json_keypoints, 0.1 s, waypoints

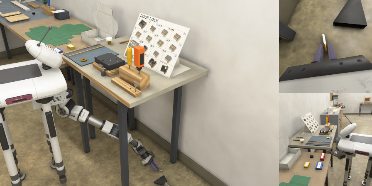R 812 -215 16, 43 -56 -71, -79 -61 0, 16. Base. Camera -15 -1681 1691, 37 78 -51, 90 -43 0
{"arm": {"points": [760.6, -148.5, 101.0, 826.5, -204.3, 15.7, 797.9, -226.3, 15.5]}, "base": [0.0, 0.0, 0.000]}

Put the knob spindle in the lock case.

{"arm": {"points": [761.7, -147.7, 101.1, 820.5, -208.8, 15.6, 804.6, -220.8, 15.6]}, "base": [0.2, 0.1, 0.000]}
